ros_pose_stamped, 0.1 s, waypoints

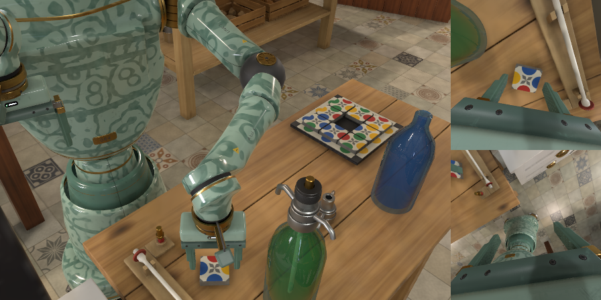R 385 -145 1006, 0 0 -100, 0 -100 0, 110. L 604 96 798, 0 0 -100, -43 -90 0, 72. Base. Camera 1016 -83 1465, -68 33 -65, 45 89 -1
right_pose: {position: {x: 0.3855, y: -0.1450, z: 1.0065}, orientation: {x: 1.000, y: 0.000, z: -0.001, w: 0.000}}
right_gripper: {position: 0.1100}
left_pose: {position: {x: 0.6043, y: 0.0957, z: 0.7976}, orientation: {x: -0.975, y: 0.223, z: 0.002, w: 0.002}}
left_gripper: {position: 0.0723}
base: {forward: 0.0000, left: 0.0000, turn_left: 0.000}

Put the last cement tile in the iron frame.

right_pose: {position: {x: 0.3853, y: -0.1450, z: 1.0067}, orientation: {x: 1.000, y: 0.000, z: 0.000, w: 0.000}}
left_pose: {position: {x: 0.6040, y: 0.0957, z: 0.7848}, orientation: {x: -0.975, y: 0.223, z: 0.002, w: 0.001}}
base: {forward: -0.0001, left: -0.0003, turn_left: 0.001}
